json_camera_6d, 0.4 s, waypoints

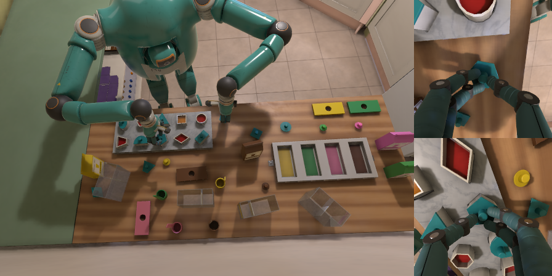R -209 -5 1001, 7 39 92, -32 88 -35, 11, tips 0 -17 144, 12 15 146, -12 8 145. L 84 -98 1035, 6 35 93, 9 -93 35, 4, tips 0 14 145, 12 -12 146, -12 -4 145. Base. Camera 1841, -6 -35 -93
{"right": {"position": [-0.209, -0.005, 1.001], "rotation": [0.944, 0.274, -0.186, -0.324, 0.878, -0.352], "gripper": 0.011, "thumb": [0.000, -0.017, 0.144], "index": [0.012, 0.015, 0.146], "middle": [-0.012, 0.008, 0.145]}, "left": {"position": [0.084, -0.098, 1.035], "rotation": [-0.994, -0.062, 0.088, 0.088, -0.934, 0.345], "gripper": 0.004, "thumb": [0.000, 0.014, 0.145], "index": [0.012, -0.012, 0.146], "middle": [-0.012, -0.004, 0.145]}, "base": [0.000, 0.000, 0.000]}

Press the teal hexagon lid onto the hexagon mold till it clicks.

{"right": {"position": [-0.213, -0.006, 0.966], "rotation": [0.938, 0.290, -0.190, -0.340, 0.874, -0.346], "gripper": 0.036, "thumb": [0.000, -0.028, 0.145], "index": [0.012, 0.026, 0.146], "middle": [-0.012, 0.026, 0.146]}, "left": {"position": [-0.046, -0.116, 0.967], "rotation": [-0.981, -0.157, 0.115, 0.187, -0.924, 0.333], "gripper": 0.000, "thumb": [0.000, 0.010, 0.143], "index": [0.012, -0.008, 0.145], "middle": [-0.012, -0.004, 0.145]}, "base": [0.000, 0.000, 0.000]}
